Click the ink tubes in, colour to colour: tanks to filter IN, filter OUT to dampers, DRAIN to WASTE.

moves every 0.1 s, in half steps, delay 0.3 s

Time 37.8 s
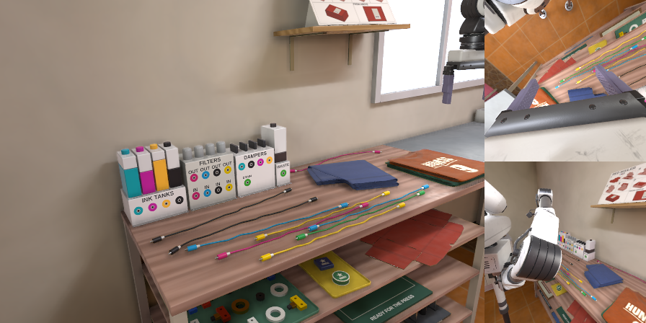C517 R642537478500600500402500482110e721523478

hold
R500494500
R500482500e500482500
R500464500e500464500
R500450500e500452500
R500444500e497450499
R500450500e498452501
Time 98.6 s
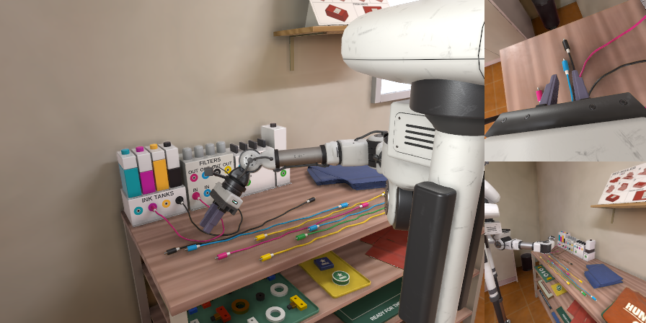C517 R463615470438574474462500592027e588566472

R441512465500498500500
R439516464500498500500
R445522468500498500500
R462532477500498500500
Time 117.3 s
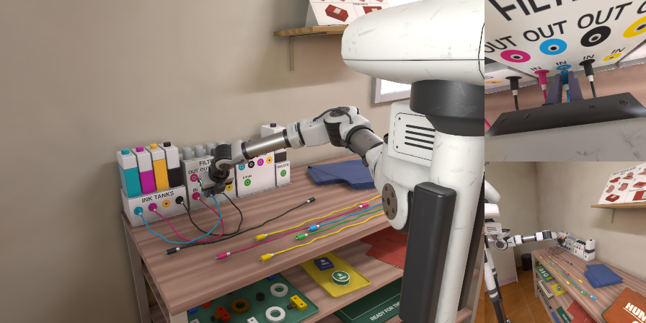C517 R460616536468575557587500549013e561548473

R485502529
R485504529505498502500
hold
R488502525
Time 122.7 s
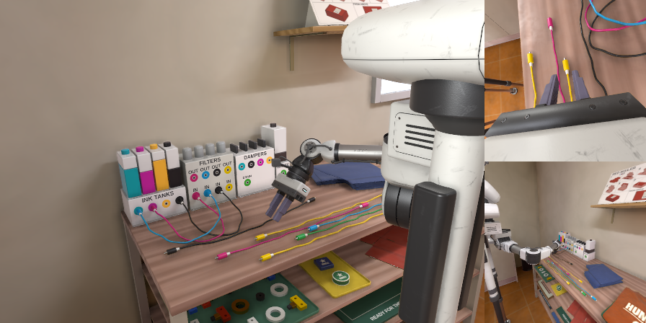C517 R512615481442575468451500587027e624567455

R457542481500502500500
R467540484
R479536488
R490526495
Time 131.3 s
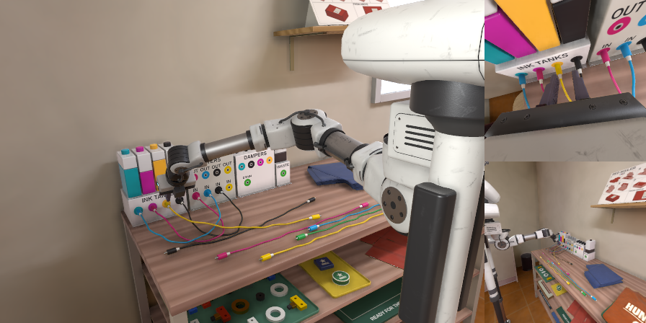C517 R437607513474574562593500538027e541545469

R587502493499542498500
R588500493499542498500e524482502
R588500491500542500500
R588500491500542500500
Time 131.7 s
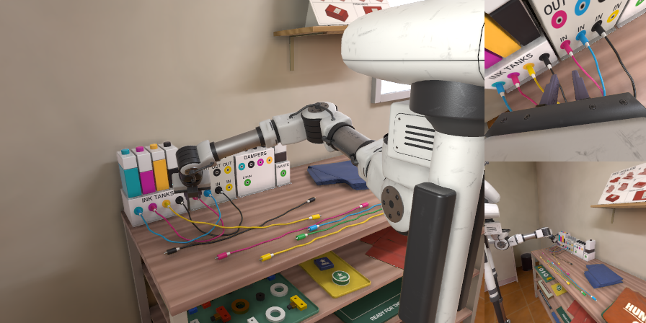C517 R454607511492574567599501511027e547543470

R588502491500542500500
R588502491499542498500
R587500489499540498500
R585500488498540501500
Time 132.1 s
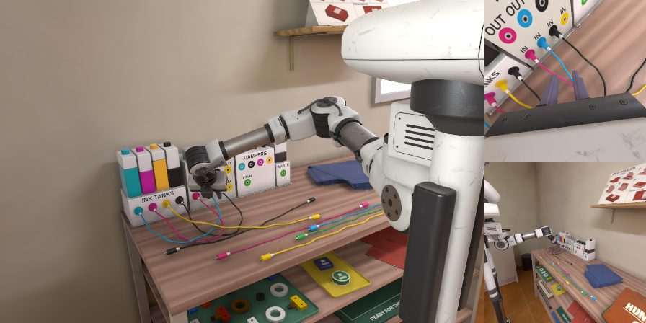C517 R472607510512574566598501482027e553540471

R587500489500542500500
R587502489500542500500
R585502488499540498500
R584502486499540498500
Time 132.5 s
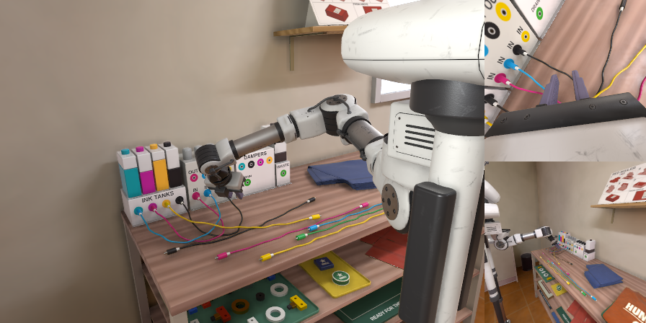C517 R490608507529575560589501455027e560539472

R584504486499540498500e530480496
R584508486500540500500e532472493
R585510488500540500500e534482495
R584516486500540500500
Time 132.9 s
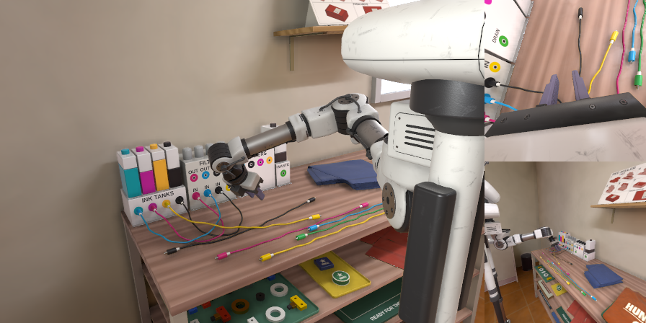C517 R507608505546575549573500432027e568538472

R583520484500540500500
R578520486500538500500e539504497
R568520487499534498500e528490495
R550514491499526498500e517484494
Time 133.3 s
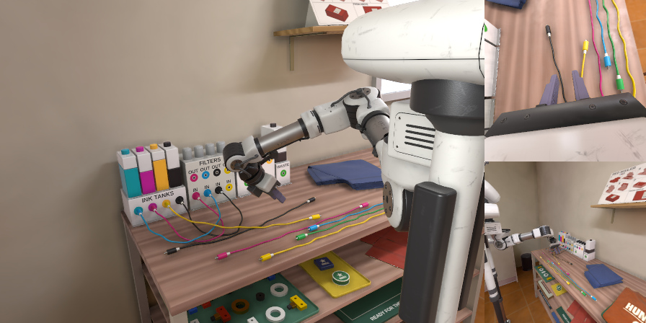C517 R525611502557574534551501414027e576537471

R530508494500516500500e511492496
R514504497498508501500e508498497
R506502498
R502502499
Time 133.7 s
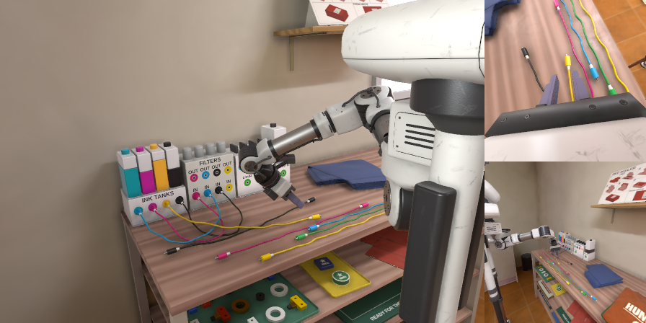C517 R537614500564574521531500405027e581535470

hold
R500500500
hold
hold
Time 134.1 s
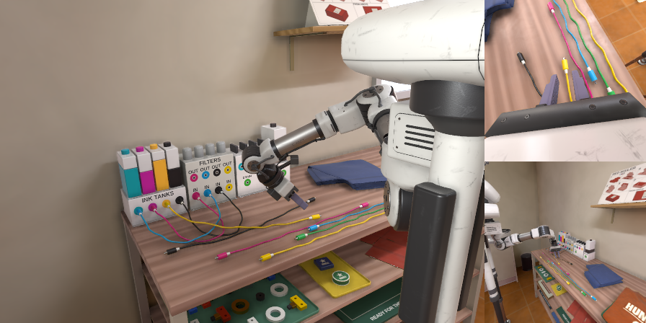C517 R538615499564575519529500404027e581535470

R515512506500502500500
R529524509
R543538513
R545542514
R537544510
R523538507502500499500
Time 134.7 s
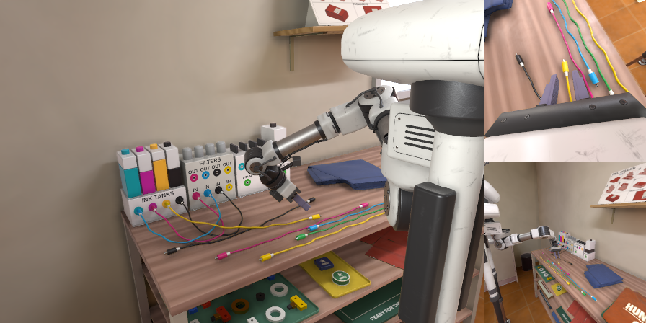C517 R542618501564575519528500404027e585537470

R511528502
R505518502
hold
R500502500
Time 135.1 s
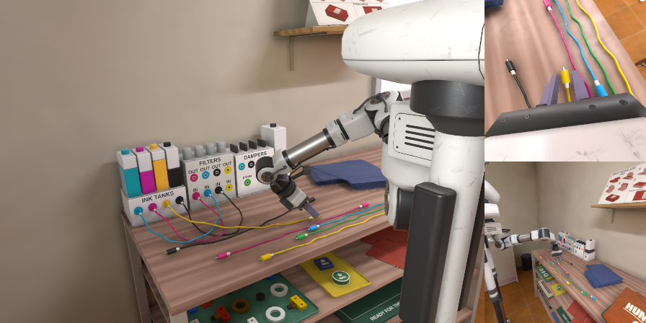C517 R549626503564574519528500404027e587540470

R500500500500500500473
hold
hold
hold
hold
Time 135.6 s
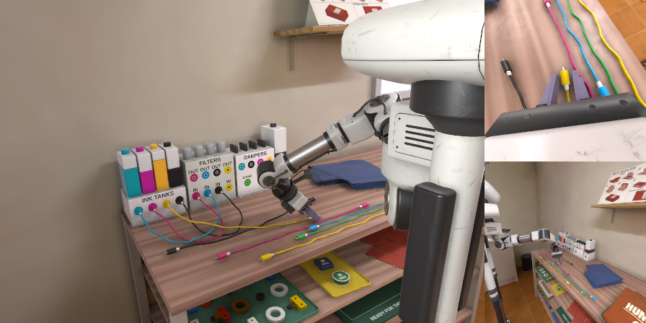C517 R549628503564574519528500404027e587541470

hold
hold
hold
R493482505500494500500
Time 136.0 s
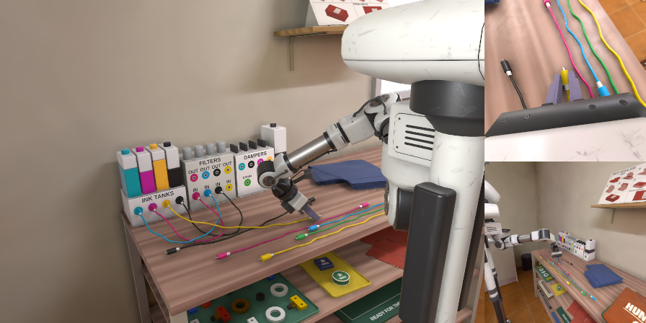C517 R549628503564574519528500404013e587541470

R484462510500486500500
R472444518500476500500
R464440523500470500500
R455444528500464500500
R453456529500462500500
R453468529500460500500
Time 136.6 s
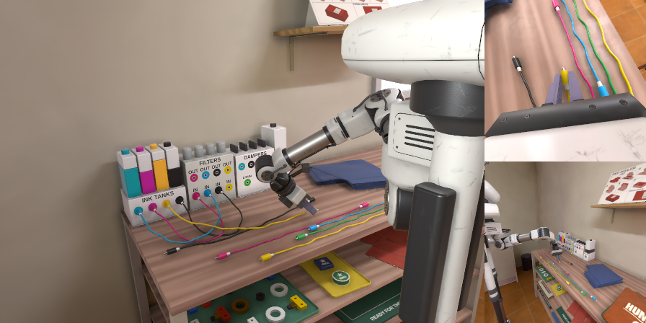C517 R545620505562574527539500408013e586534469

R455474528500460500500
R453482529500462500500e503502501
R453488529500462500500e508520506
R454496526500462500500e508520506
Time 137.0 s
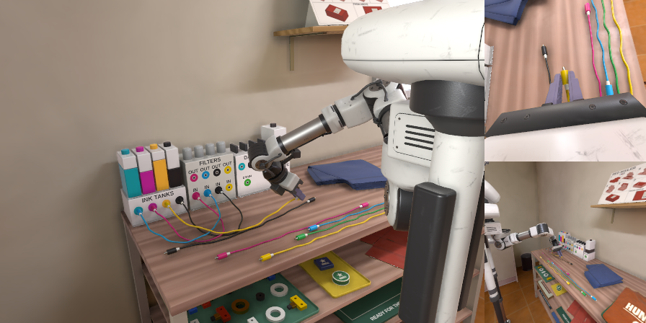C517 R536611511552574542562500422013e584529467

R452498527500460500500
R452498527500460500500
R452500527500460500500
R452500525501462502500
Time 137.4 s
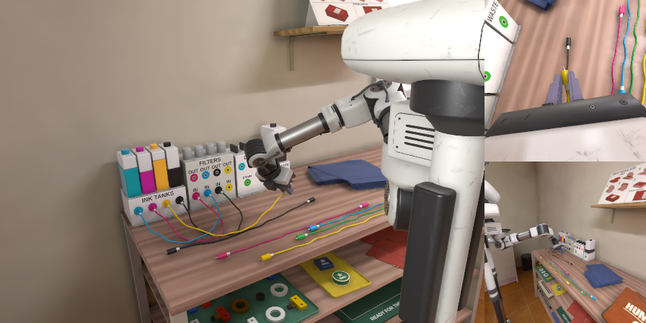C517 R526609517539574554581500442013e585532468

R452500525501462502500
R452500525501462502500
R452500525500460500500
R451500523500460500500
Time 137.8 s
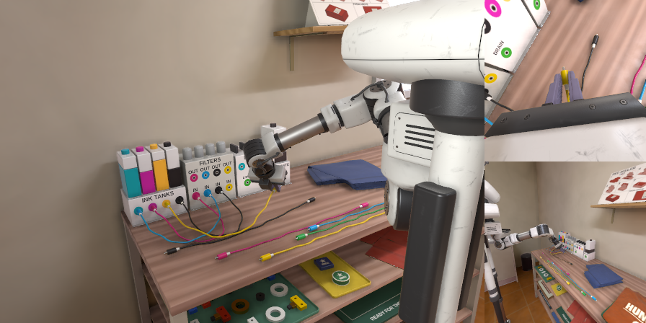C517 R516609522523574563594500466013e585532468

R451500523500460500500
R451502523501462502500
R451502523501462502500
R452504521500462500500
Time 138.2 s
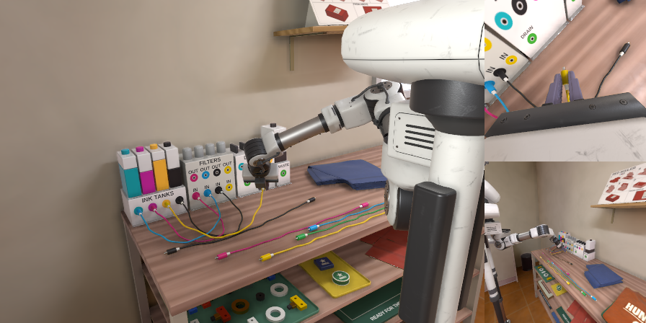C517 R506609527505574567600500493013e586533469

R452506521500460500500
R452508519500460500500e497510503
R453510523501462502500e493512505
R453518529500468500500
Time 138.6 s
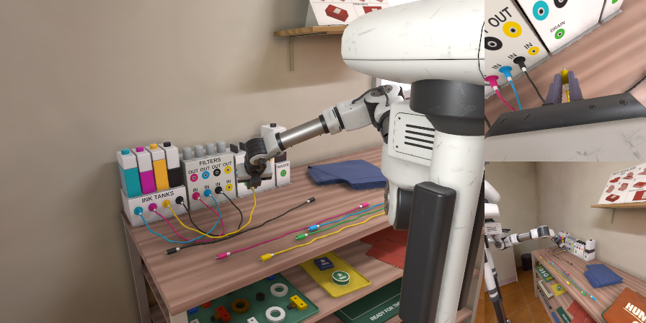C517 R496609532487574566598500520013e586536469

R457528536500476500500
R464530538500486500500
R475524536
R486512526
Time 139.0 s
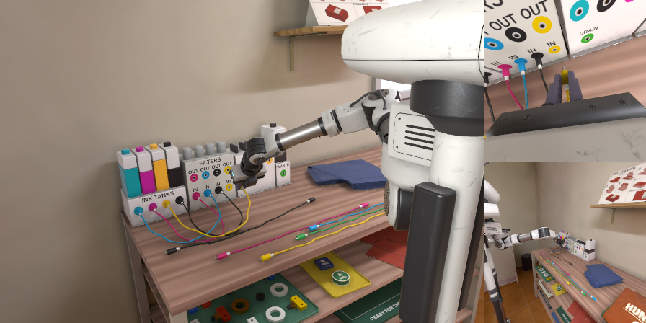C517 R486612537471574561590500544013e582540471

R493504515
R498500507
R499500503
R498500501
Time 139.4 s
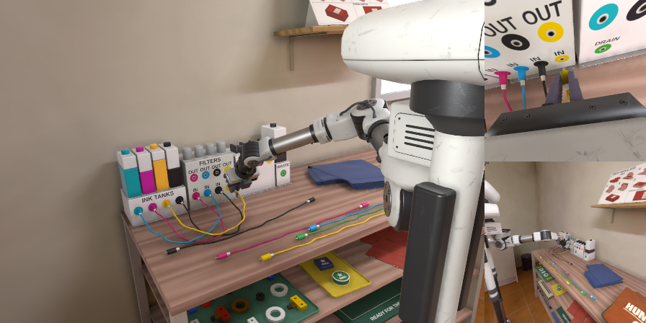C517 R482616543468574560588500547013e578544472

R498500501
hold
hold
R498500505500496500500
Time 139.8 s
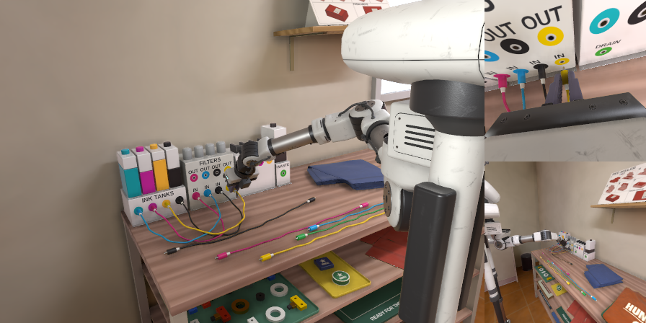C517 R481616544468574560588500547013e578544472

R494500508500492500500
R491500511
R492500513
R493500511
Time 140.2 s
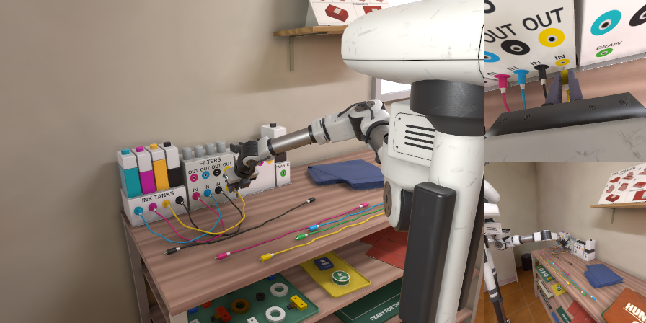C517 R481616545467574559587500549013e577545473

R495500510
R494500513
R489502518
R487500524
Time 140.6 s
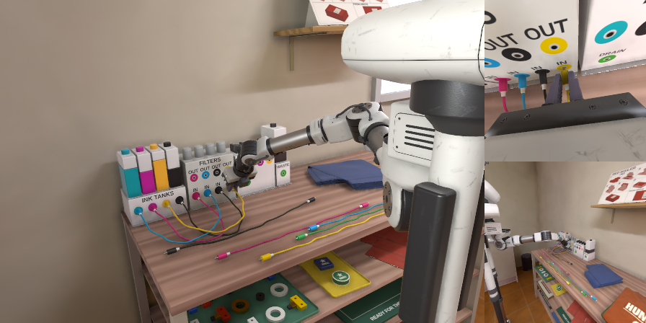C517 R480616547466574558586500550013e576546473

R487502524
R487502524
R486504526
R485504529
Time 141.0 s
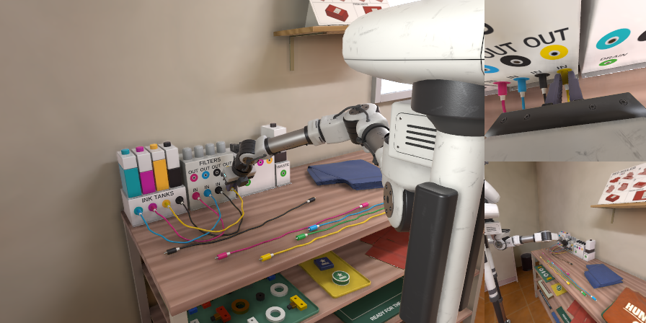C517 R479616549467575558587500550013e574547473

R486504526
R489502518
R495500510
R499500503
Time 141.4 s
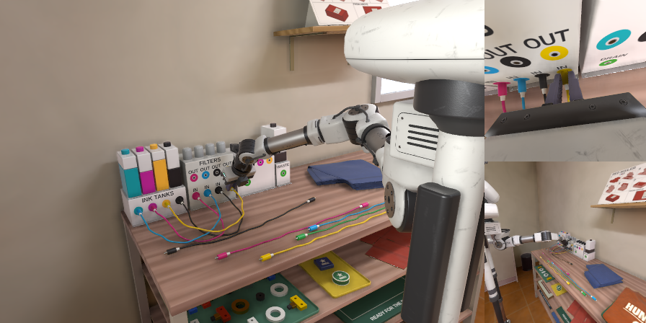C517 R479616549467575557587500550013e573547473

R501500497e506490498
R501498496e504492499
R501498496
hold
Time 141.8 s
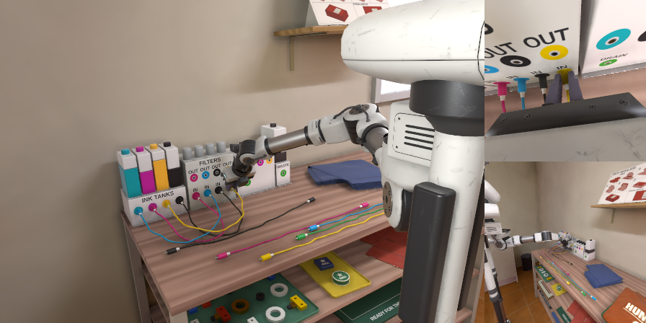C517 R479617549466574558586500550013e574546473

hold
R502498495500500500514
hold
R502498495
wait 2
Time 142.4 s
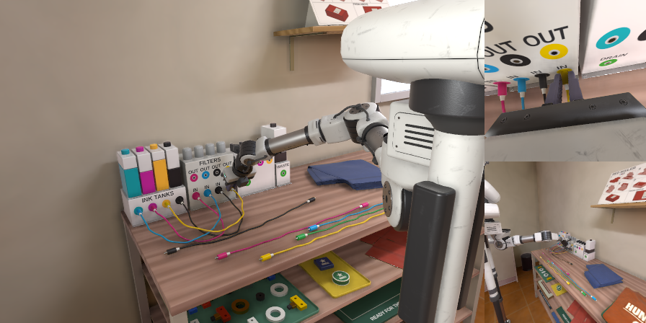C517 R479617549466573559586500550013e575546473

hold
R503492497
R508476487
R509460471500494500500
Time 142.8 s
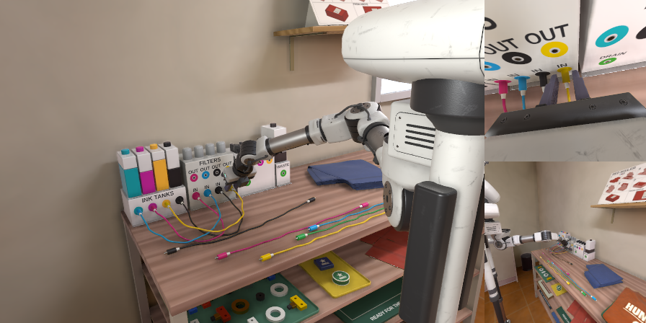C517 R479616548466573559586500550027e575546473

R503454453500484500500
R488464441498474501500
R476482436498468501500
R469496436500464500500
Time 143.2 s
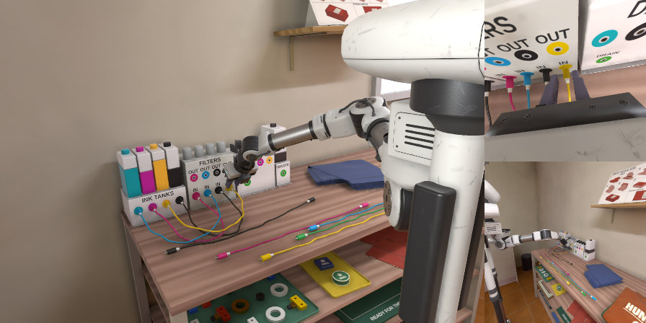C517 R480610542463573557584500554027e580541471

R468502437500460500500
R468502439499460498500
R468502437497462499500
R467500435498462501500
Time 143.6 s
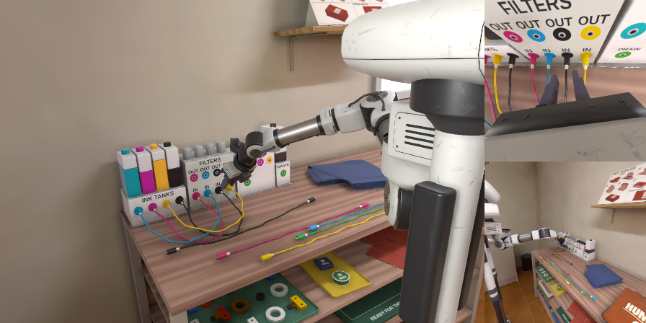C517 R475607529451573546568500573027e585539470

R467500435500460500500
R469502436500460500500
R469502435498462501500
R471500436498462501500
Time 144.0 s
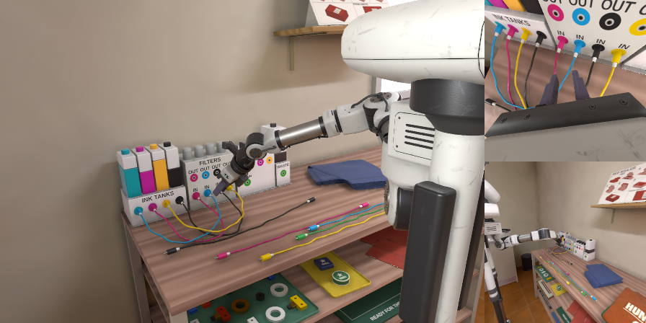C517 R469607516440574531546500589027e586540470

R471500436500460500500
R471500436500460500500
R471502434500462500500
R471502434500462500500
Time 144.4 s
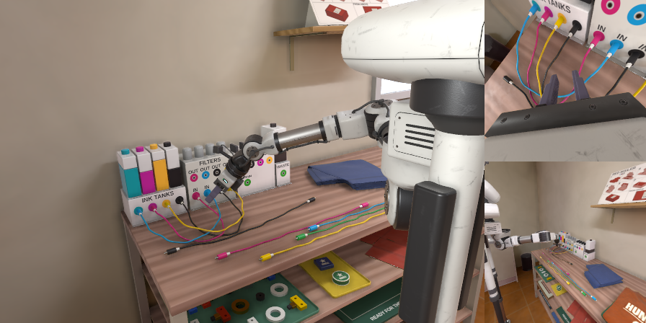C517 R463608503434574514520500598027e586546471

R473504435500460500500
R473508435499460498500
R473514435499462498500
R473516435500462500500
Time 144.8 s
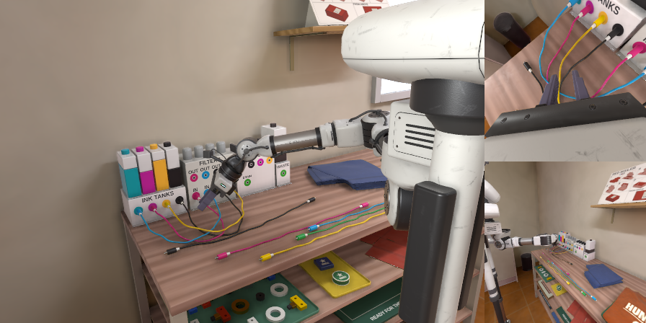C517 R457608490433574496493500600027e584553473

R474520437498462501500
R477520440498464501500
R480520448500468500500
R486516460500476500500
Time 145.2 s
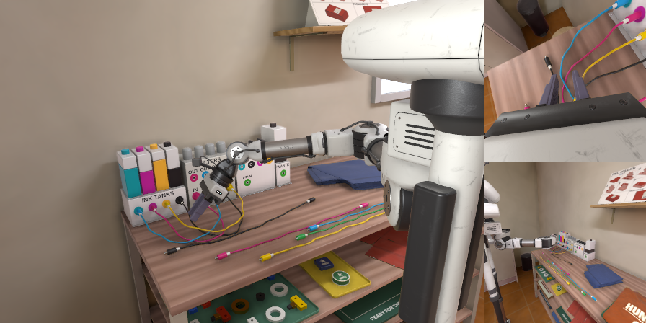C517 R451611477437574478467500594027e577561474

R491510480500486500500
R497504492
R499502496500498500500
R499502496
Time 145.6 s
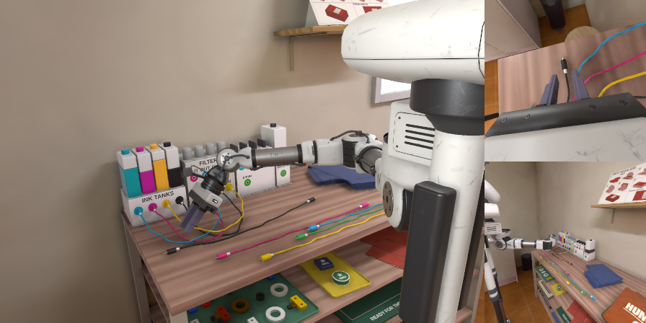C517 R448614469442574467451500587027e572566474

hold
hold
hold
R489510491
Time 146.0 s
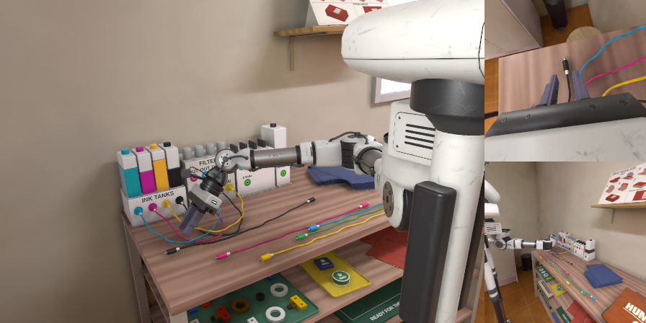C517 R448615468442574466450500587027e571566474

R474522486500502500500
R461536480500504500500
R461542480500506500500
R468542481
R480538490
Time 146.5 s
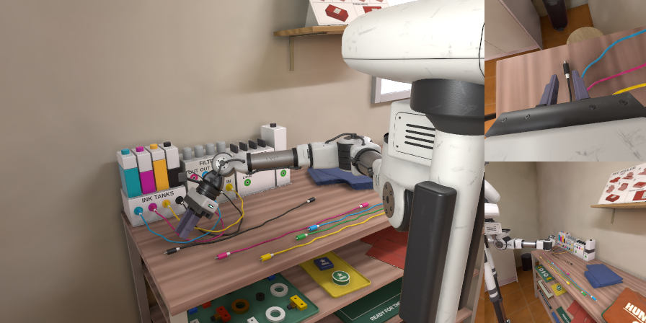C517 R444619466442574467451500587027e567568474

R490526495
R497516497
hold
R500502500
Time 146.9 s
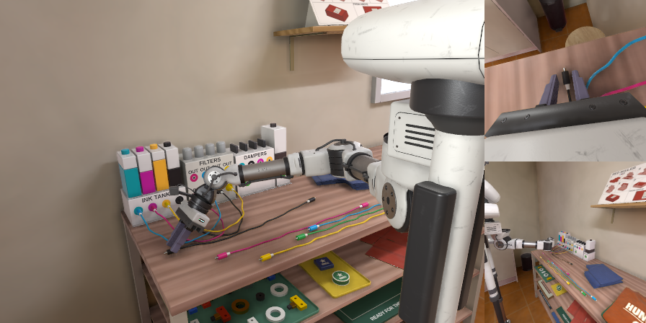C517 R439626463441574468452500588027e563571473

hold
R498500501502502499473
R500500500
R500500500500500500500
hold
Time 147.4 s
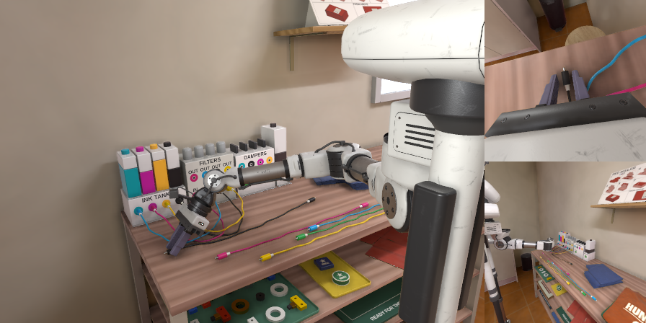C517 R439627463441574468453500588027e562571473

hold
hold
hold
hold
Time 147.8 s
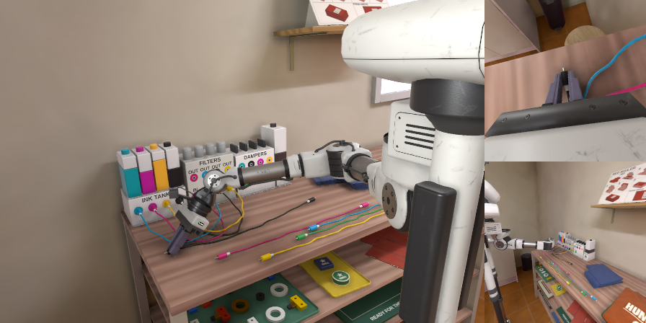C517 R438627463441574468453500588013e562571473

R505480509500506500500
R509456520500512500500
R515430531500520500500
R518416540500526500500
R523404547500530500500
R525400553500534500500
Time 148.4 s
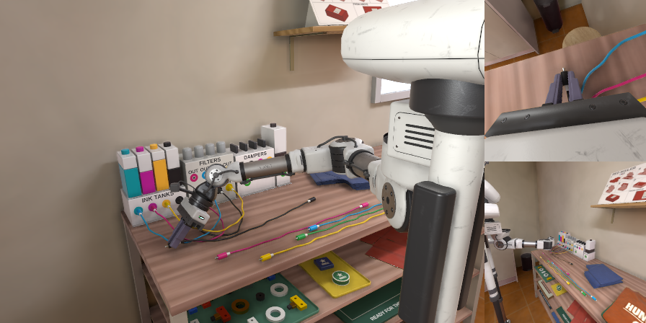C517 R440619466439574473460500592013e566565474

R529412558500538500500
R530426562500540500500
R531448565500540500500
R533466565500540500500
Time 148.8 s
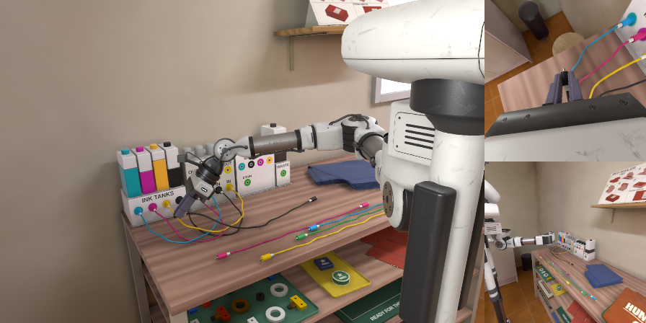C517 R445600477434574488482500598013e573550474

R533484565500542500500
R535492564502542499500e515440482
R535498564502542499500e507452485
R535500564500542500500e512480492
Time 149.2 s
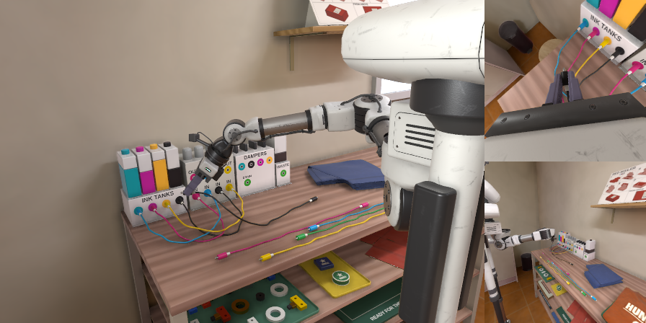C517 R452592490433574507511500599013e579538471

R535500564500542500500e512500498
R537500563500542500500e511512502
R537500563500542500500e509508501
R537500563500542500500e501494497
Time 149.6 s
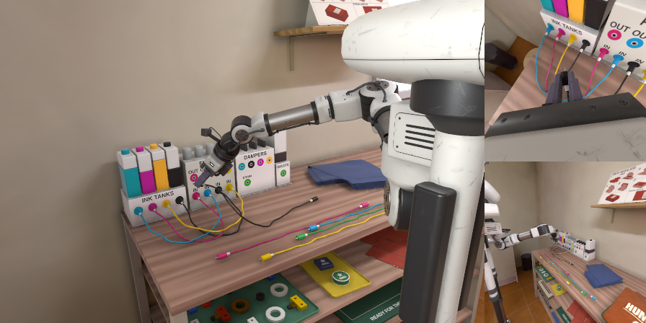C517 R459592503439574526539500592013e582532469

R537502563500542500500
R538502561502542499500
R538506561502542499500
R536508562500540500500
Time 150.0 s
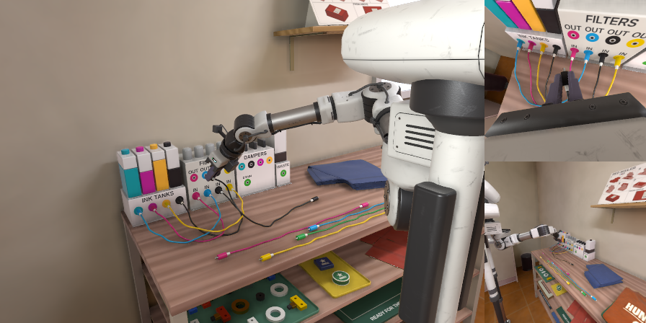C517 R466592516449575543564500576013e583532469

R529518564500536500500
R516524564500530500500
R498528556499518498500
R485524543
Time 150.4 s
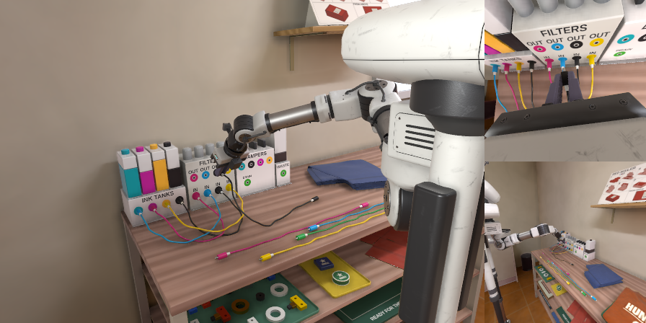C517 R473594529463574555583500556013e580532469

R486516528
R491506518
hold
R497500503
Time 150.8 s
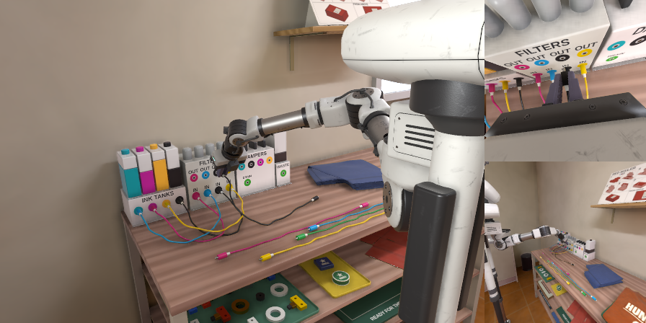C517 R472599538468575558587500549013e573537471

hold
hold
R500500500
hold
